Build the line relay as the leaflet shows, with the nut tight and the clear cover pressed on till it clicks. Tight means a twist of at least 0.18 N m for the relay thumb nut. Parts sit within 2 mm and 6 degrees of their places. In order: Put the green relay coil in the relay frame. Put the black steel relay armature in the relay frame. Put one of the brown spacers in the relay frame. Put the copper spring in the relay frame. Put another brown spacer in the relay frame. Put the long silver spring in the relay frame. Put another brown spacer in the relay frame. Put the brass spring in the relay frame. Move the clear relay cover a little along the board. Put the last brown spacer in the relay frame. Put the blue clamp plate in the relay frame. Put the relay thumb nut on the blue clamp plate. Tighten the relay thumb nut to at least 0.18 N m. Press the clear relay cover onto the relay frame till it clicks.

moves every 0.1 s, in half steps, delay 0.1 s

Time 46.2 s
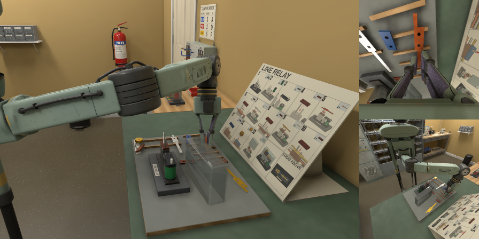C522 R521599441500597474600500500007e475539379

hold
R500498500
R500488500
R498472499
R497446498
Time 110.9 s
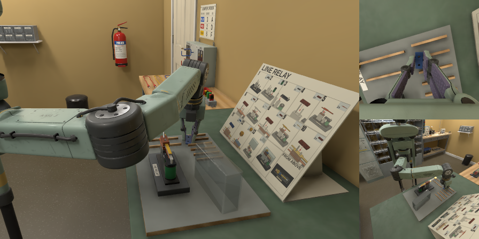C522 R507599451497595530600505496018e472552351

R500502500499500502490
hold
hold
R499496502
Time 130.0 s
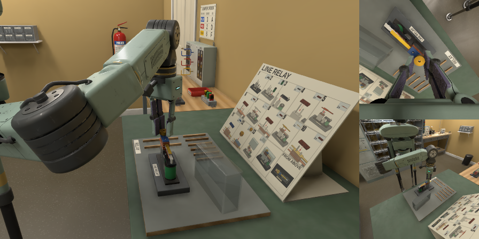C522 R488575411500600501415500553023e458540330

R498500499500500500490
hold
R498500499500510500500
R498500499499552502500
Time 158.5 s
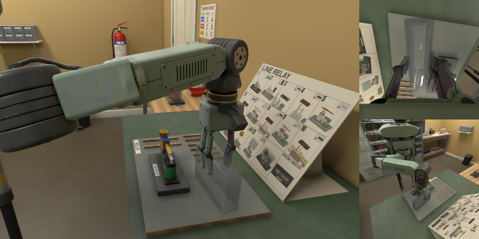C522 R521583382500600500406500465044e451531325

R500498500500500500492
hold
hold
hold
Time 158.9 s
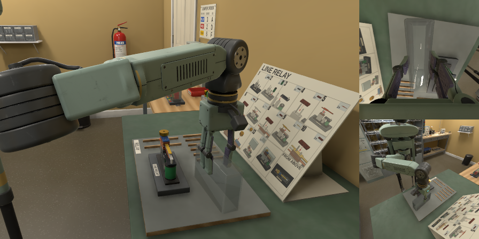C522 R521583382500600500406500465043e451531325

hold
R500498500
R500486500
R500470500
R500442500
R497416500e495470514
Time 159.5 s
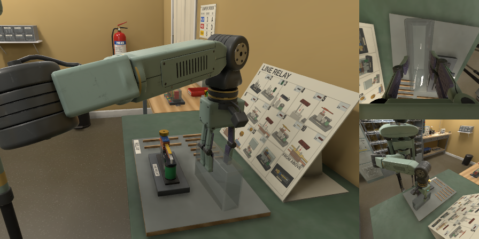C522 R521580382500600500406500465043e451530326

R487392508
R469390519
R443408538498506499500
R419434555500510500500e473462500
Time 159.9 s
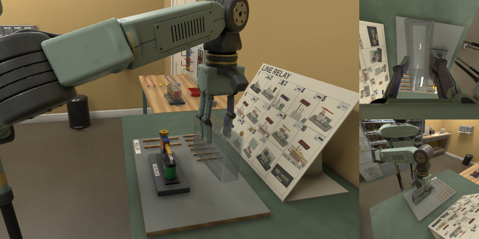C522 R518560383500600500406500465043e449521329

R406466563500512500500e484492491
R403482563502512501500e490498490
R418496552500510503500e489494495
R434500541500508503500e488488499
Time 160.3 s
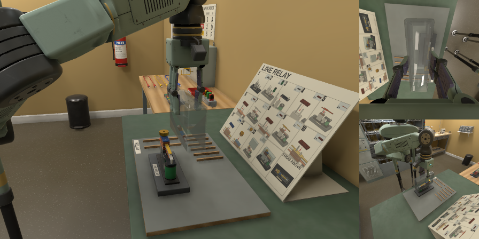C522 R500551395501600500404501473043e445517328

R460508525
R482514512
R495514504
R499510502
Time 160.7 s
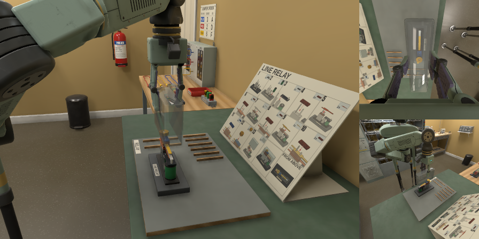C522 R491553401500600500403500476043e443515328

hold
hold
hold
R500512500
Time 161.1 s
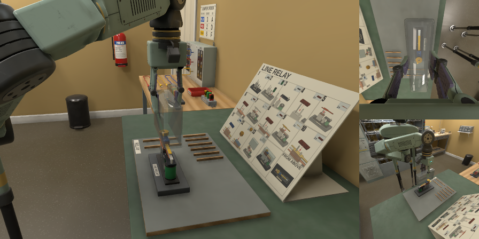C522 R491554401500600500403500476043e444516328

R500526500501502498500
R500544500
R500558500
R500564500
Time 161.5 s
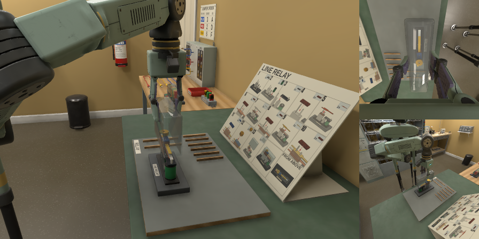C522 R491560401501600501403501477043e444517326

R500566500
R498560499e509530487
R498552499
R500536500
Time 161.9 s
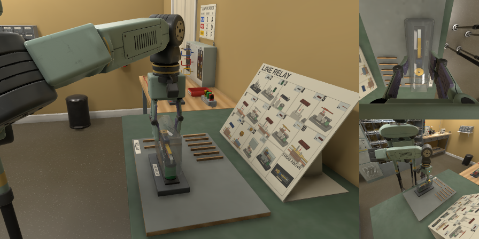C522 R490574401501600501403501477043e445523324

R500522500502500501490
R500514500
R500512500500500500500
R500514500
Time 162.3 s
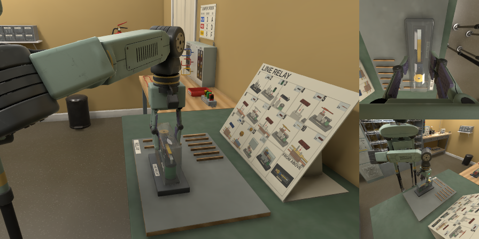C522 R490579401500600501403500477043e446526323

R500514500
R500520500
R500524500
hold
